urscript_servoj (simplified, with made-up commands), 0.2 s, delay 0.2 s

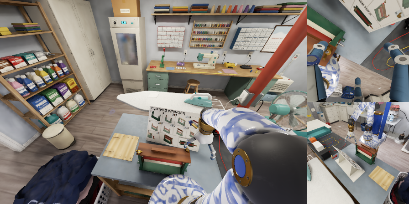R joints 58 -5 50 133 -5 49 79, 354 -61 1061, 2 -14 -99, 11 -98 14, 141, tips 0 -84 144, 66 38 146, -66 38 147. Torso joints 590. Base. Camera 24 166 1625, 77 11 -63, 14 -99 0
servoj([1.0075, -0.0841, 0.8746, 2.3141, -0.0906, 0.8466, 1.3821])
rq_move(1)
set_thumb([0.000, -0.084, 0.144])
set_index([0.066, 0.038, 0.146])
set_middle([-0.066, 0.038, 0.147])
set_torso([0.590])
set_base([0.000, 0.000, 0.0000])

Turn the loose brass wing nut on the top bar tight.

servoj([1.0191, -0.0895, 0.8634, 2.3165, -0.0913, 0.8529, 1.4151])
rq_move(31)
set_thumb([0.000, -0.053, 0.150])
set_index([0.066, 0.038, 0.147])
set_base([0.000, 0.000, 0.0003])
